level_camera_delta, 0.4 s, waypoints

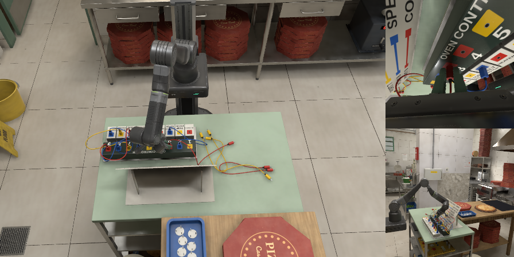R -139 1452 937, 48 82 30, -53 0 85, 14. Base. Camera 1536, -1 81 58, 100 1 0

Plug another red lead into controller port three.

R500500500501499500511 B500500500
